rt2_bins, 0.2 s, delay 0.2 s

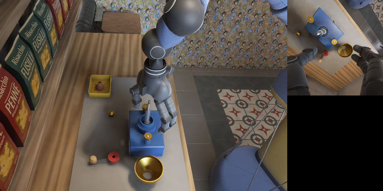R 815 -90 246, -2 4 -100, -40 92 4, 103, tips 0 -64 177, 15 62 179, -15 62 179. Camera 1049 344 843, -29 -63 -72, -93 36 7

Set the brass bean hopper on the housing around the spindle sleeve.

0 132 139 118 127 127 132 82 128 128 128 128 128 128 128 128 128
